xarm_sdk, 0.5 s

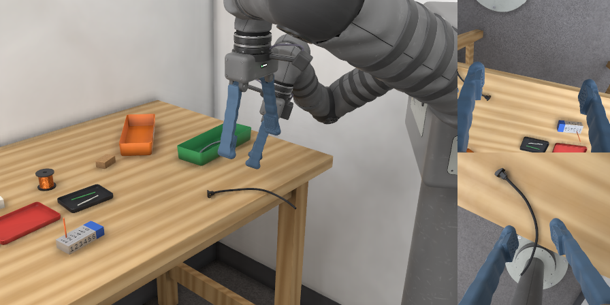R 434 -124 87, 27 8 -96, 6 -100 -6, 43. L 405 135 239, 0 0 -100, 46 89 0, 124. Camera 270 1010 601, 18 -90 -40, -98 -20 0
right.set_servo_cartesian([433.5, -124.1, 87.1, -176.2, -15.7, 2.3])
right.set_gripper_position(297)
left.set_servo_cartesian([404.7, 135.2, 239.4, -180.0, 0.0, 152.9])
left.set_gripper_position(850)

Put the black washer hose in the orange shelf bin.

right.set_servo_cartesian([432.4, -120.1, 81.7, -175.9, -14.4, 2.0])
left.set_servo_cartesian([404.6, 135.1, 239.4, -180.0, 0.0, 152.9])
